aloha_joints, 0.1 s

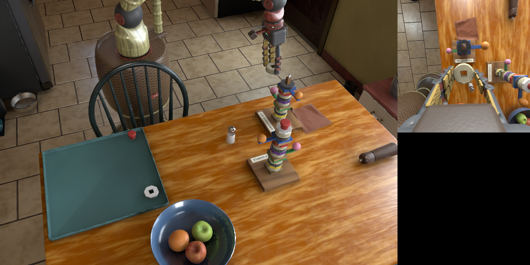R joints -17 25 18 63 8 69 -57, 709 241 336, 6 16 -99, 94 -33 0, 53. Torso joints 162. Base. Camera 1381 -679 1130, -53 43 -73, 63 78 1
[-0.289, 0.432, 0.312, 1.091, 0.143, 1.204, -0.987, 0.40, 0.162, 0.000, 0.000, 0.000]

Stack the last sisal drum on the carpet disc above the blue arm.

[-0.343, 0.531, 0.266, 0.982, 0.140, 1.246, -0.927, 0.33, 0.162, 0.000, 0.000, 0.000]
